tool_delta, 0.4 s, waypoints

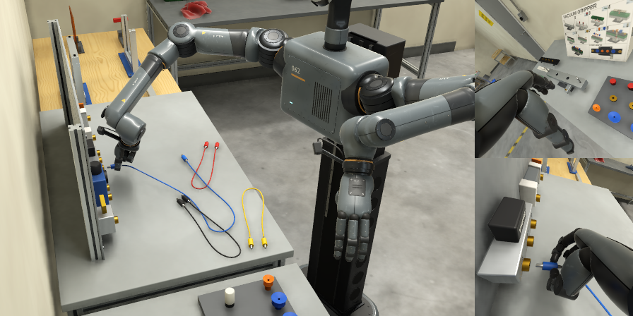R -382 1021 1514, -33 93 -16, 2 18 98, 2, tips 16 32 107, 25 56 109, 6 45 63, -14 43 56. L 239 772 896, 0 100 0, 13 0 99, 96, tips 17 13 122, 29 -106 123, 6 -107 125, -18 -107 121. Base. Camera 1075, 1 54 84, 100 -2 0

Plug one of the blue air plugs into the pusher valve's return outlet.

R505499501500500500498t502508497i499492495m500500500r500500500 L500500500 B500500500
